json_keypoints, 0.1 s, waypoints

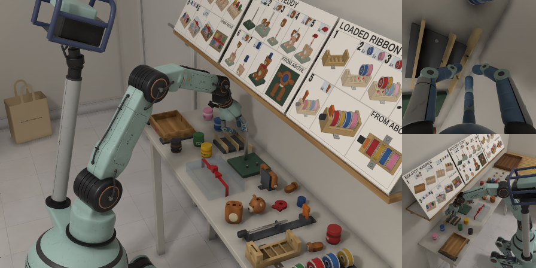R 636 164 70, 47 8 -88, 88 -16 45, 20, tips 0 -23 146, 14 8 145, -13 8 145. Base. Camera -404 -1370 1065, 43 76 -48, 87 -49 0
{"arm": {"points": [579.2, 153.5, 175.1, 618.1, 166.8, 60.5, 653.4, 160.2, 78.8], "thumb": [0.0, -23.1, 145.6], "index": [13.5, 8.0, 144.9], "middle": [-13.5, 8.0, 144.9]}, "base": [0.0, 0.0, 0.000]}

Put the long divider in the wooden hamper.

{"arm": {"points": [586.3, 155.0, 165.9, 632.3, 166.2, 55.2, 650.1, 163.9, 64.1], "thumb": [0.0, -6.2, 139.5], "index": [-2.3, -1.2, 136.0], "middle": [2.4, -1.2, 136.0]}, "base": [-0.2, 0.1, 0.000]}
